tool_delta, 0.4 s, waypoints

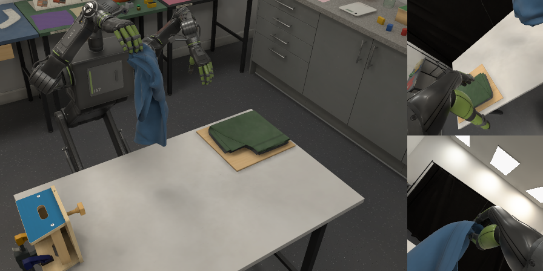R -190 691 1329, 49 70 -51, 49 -71 -51, 6, tips 17 40 123, 22 62 126, 4 60 125, -13 54 121, -27 56 109. L 21 1034 1751, 0 100 0, -56 0 83, 96, tips 15 12 123, 21 -106 124, 4 -106 125, -13 -107 122, -28 -104 102. Base. Camera 1315, 3 62 79, 100 -5 0

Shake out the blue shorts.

R499501501500500500494t501525488i498481493m500491497r500499500l500500500 L500500500500500500500 B500500500
